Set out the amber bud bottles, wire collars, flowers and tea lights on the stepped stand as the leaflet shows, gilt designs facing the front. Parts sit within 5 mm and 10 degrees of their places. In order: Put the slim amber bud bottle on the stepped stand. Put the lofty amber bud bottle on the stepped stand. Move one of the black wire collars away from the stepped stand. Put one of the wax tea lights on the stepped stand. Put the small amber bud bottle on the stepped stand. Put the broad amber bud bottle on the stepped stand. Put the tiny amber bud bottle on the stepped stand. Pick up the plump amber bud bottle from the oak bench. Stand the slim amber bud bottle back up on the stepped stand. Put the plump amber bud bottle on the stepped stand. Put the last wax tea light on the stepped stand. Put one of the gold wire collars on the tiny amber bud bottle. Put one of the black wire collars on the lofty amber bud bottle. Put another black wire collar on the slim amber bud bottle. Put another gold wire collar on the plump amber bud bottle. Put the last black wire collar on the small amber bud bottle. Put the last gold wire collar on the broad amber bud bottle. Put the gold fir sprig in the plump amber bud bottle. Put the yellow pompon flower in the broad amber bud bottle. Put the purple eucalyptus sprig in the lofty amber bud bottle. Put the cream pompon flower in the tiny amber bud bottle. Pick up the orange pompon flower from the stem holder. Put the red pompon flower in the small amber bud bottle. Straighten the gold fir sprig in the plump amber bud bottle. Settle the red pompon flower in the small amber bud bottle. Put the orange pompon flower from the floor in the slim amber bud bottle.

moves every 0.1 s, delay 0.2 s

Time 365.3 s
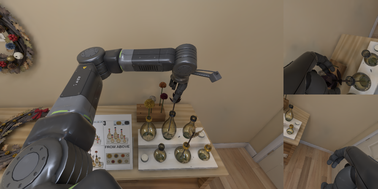C537 R634558223500600500530500595043t515518624i524576626m507576625r490540566l479539560e608553139 L541585354484599496454489412037t515482624i524429625m507432625r490459562l479461556e459542348 E543537

L499502500
L499503500
L498502500
L498501499
L497500497501500500500
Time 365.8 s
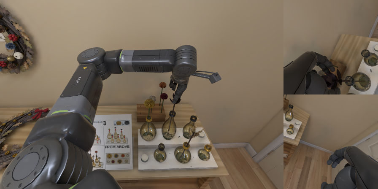C537 R634558223500600500530500595043t515518624i524576626m507576625r490540566l479539560e608553139 L541586354484599496454489412037t515482624i524429625m507432625r490459562l479461556e459543348 E543537

L497499496502500499500
L497499496
hold
L498499500
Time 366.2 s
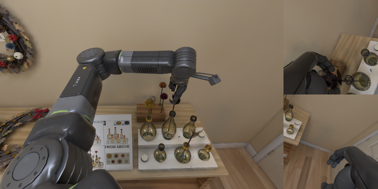C537 R634558223500600500530500595043t515518624i524576626m507576625r490540566l479539560e608553139 L540586353484599498454491412037t515482624i524429625m507432625r490459562l479461556e459543348 E543537

hold
hold
hold
Lt500498500m500502500
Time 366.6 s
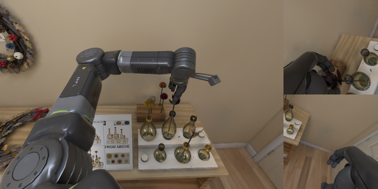C537 R634558223500600500530500595043t515518624i524576626m507576625r490540566l479539560e608553139 L540586352484599498454491412037t515482624i524429625m507432625r490459562l479461556e458543348 E543537

Lt501500500i500501500m500501500
Lt500501500i500499500m500499500
Lt500502500i500498500m500498500
Lt500502500i500497500m500497500
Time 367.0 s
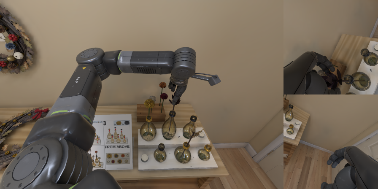C537 R634558223500600500530500595043t515518624i524576626m507576625r490540566l479539560e608553139 L540586352484599498454491412037t516483624i524429625m507432625r490459562l479461556e458543348 E543537

Lt500503500i500496500m500497500
Lt500508500i500491500m500487500r500500501l500500501
Lt499513500i500486500m500482500r500500502l500500502
Li500487500m500483500
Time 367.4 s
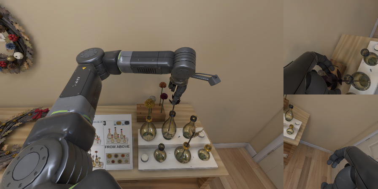C537 R634558223500600500530500595043t515518624i524576626m507576625r490540566l479539560e608553139 L540586352484599498454491412044t516485624i524425625m507429625r490459562l479461556e458543348 E543537

Lt500506500i500491500r500500502l500500502
Lr500500502
hold
hold
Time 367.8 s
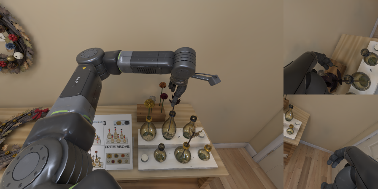C537 R634558223500600500530500595043t515518624i524576626m507576625r490540566l479539560e608553139 L540586352484599498454491412072t515497624i524410625m507410625r490459565l478461559e458543348 E543537

hold
L499489500
L499478500
L499469500
L499468500t500496500i500503500m499503500e503483496
L499466500i500502500m499501500
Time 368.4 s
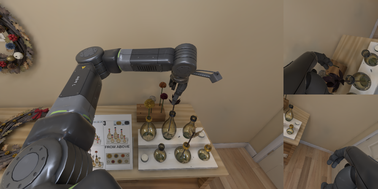C537 R634558223500600500530500595043t515518624i524576626m507576625r490540566l479539560e608553139 L540582352484599498454491412072t515497624i524410625m507410625r490459566l478461559e459541347 E543537

L497467503t500495500i500502500m500502499r500500498l501500499
L491486517501500498500t500499500m500501500r500501500l501500500
L484509532501500497500t500496500i500503500m500502500r500500499l501500499
L479528542500500497500t499500500i500502500m500502500r500500501l500500501
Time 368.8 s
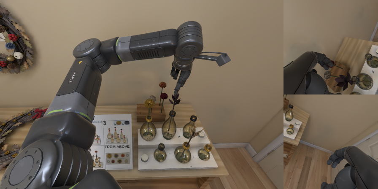C537 R634558223500600500530500595043t515518624i524576626m507576625r490540566l479539560e608553139 L540569353484599498454491412067t516493624i524412625m506412625r490459565l478461559e459535346 E543537

L479533543500500496500r500500501
L480535541501500496500m500501500
L481534539501500496500
L481535539501500496500e476515496
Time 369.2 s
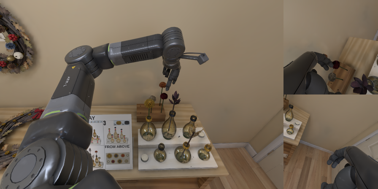C537 R634558223500600500530500595043t515518624i524576626m507576625r490540566l479539560e608553139 L533577367489599498453493412063t515492624i524414625m506414625r490460566l479461559e449542347 E543537

L481535539501500496500
L481534540501500495500
L482534539501500495500
L483537536501500496500
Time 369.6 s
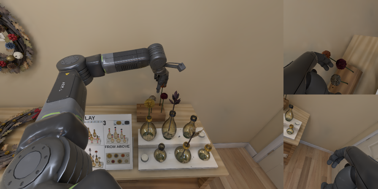C537 R634558223500600500530500595043t515518624i524576626m507576625r490540566l479539560e608553139 L526591383494600500453497412063t515492624i524414625m506414625r490460566l479461560e440549345 E543537

L486538530501500497500
L491534518
L496526508
L499514501
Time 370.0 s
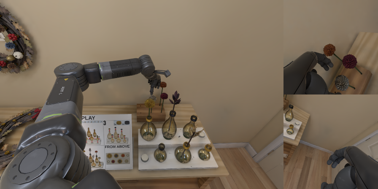C537 R634558223500600500530500595043t515518624i524576626m507576625r490540566l479539560e608553139 L520606398499600500452500412063t515492624i524414625m506414625r490460566l479461560e436555344 E543537

hold
hold
hold
hold
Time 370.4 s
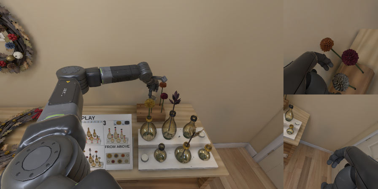C537 R634558223500600500530500595043t515518624i524576626m507576625r490540566l479539560e608553139 L519613400499600500453500412063t515492624i524414625m506414625r490460566l479461560e436558344 E543537

hold
hold
L500499500
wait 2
L501507499499500499500
L501515499
L500521500
L499521500e503504501
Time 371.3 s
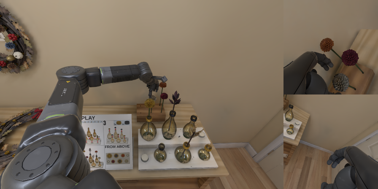C537 R634558223500600500530500595043t515518624i524576626m507576625r490540566l479539560e608553139 L519614400500600500453500412063t515492624i524414625m506414625r490460566l479461560e436558344 E543537

L499519500e503502501
L500516499
L500510500
hold
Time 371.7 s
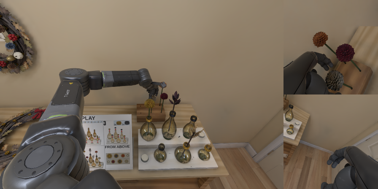C537 R634558223500600500530500595043t515518624i524576626m507576625r490540566l479539560e608553139 L519623400500600500453500412063t515492624i524414625m506414625r490460566l479461560e437560345 E543537

hold
Lt500497500i500503500m500503500
Lt500491500i500509500m500508500
Lt500496500i500502500m500502500
Lt501484499i499507500m500507499r500500498l500500498
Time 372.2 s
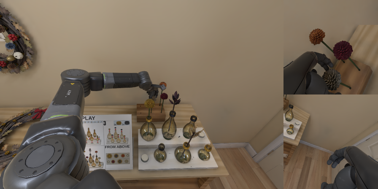C537 R634558223500600500530500595043t515518624i524576626m507576625r490540566l479539560e608553139 L519625400500600500453500412063t515492624i524414625m506415625r490460566l479461560e438561345 E543537

Lt500498500i500503500m500503500r499500500l501500500
Lt500502500i500505500m500505500r500500501
L500499500t500497500i500501500m500501500r500500501l500500501
Lt501481497i499508499m500507498r500500498l500500499
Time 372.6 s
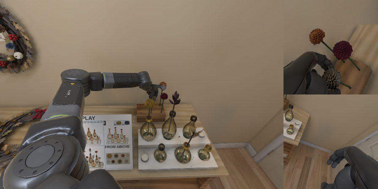C537 R634558223500600500530500595043t515518624i524576626m507576625r490540566l479539560e608553139 L519625400500600500453500412047t515484624i523422625m506422625r490460565l479461559e437561345 E543537

Lt503466491i499515497m500514496r500500497l500500497
Lt503462488i499518496m499517495r500500497
Lt503467490i499515497m499515496r500500497l501499497
Lt502472492r500500497
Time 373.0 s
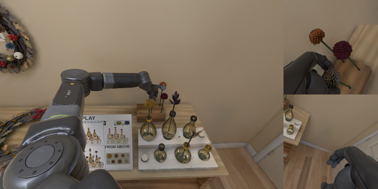C537 R634558223500600500530500595043t515518624i524576626m507576625r490540566l479539560e608553139 L519625400500600500453500412041t515481624i523425625m506424624r490460564l479461558e437561345 E543537

Lt502481496i499510499m500510498r500500497l501499498
Lt501488498i500506499m500506499r500500497l500500498
Lt501493499i500503499m500503499l500500498
Lt501496500i500502500m500501500r500499497l500500498
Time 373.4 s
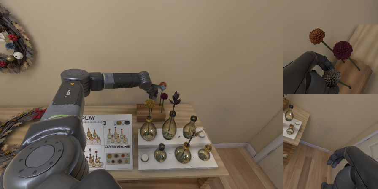C537 R634558223500600500530500595043t515518624i524576626m507576625r490540566l479539560e608553139 L519625400500600500453500412035t515477624i523428625m506427624r490460561l479460555e437561345 E543537

L500493500t501499500i500501500m500499500l500499498
L500483500t501500500i500499500r500498499l500499499
L500473500t501501500m500499500r500499501l500500501
L500468499t500499500i500502500m500502500r500500503l500501503
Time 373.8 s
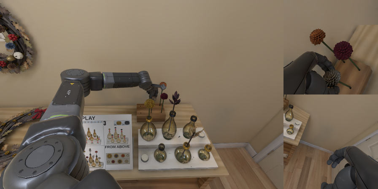C537 R634558223500600500530500595043t515518624i524576626m507576625r490540566l479539560e608553139 L519624400500600500453500412036t515478624i523427625m506427625r490459558l479459552e437561345 E543537

L500467499t500499500m500502500r500500504
L499467500i500502500r500501503l501501503
L500466499r500500503
L503465496t500499500m500500501l501500502
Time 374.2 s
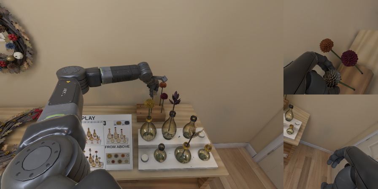C537 R634558223500600500530500595043t515518624i524576626m507576625r490540566l479539560e608553139 L519612400500600500453500412037t515479624i524427625m506427625r490459561l478460555e436558344 E543537

L511465487e505487501
L521466476500500500500r500500501l500500501
L528466468r500501501l500500501
L531465465501500499500
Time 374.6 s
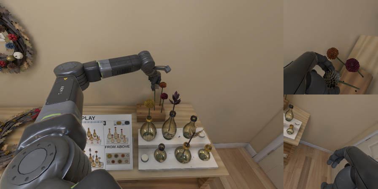C537 R634558223500600500530500595043t515518624i524576626m507576625r490540566l479539560e608553139 L522598396501600500453500412038t515480624i524427625m506427626r490459563l479460557e437554344 E543537

L530466465
L530467465i500500501r500500501
L531468465500500499500e526481503
L532471464i500501500
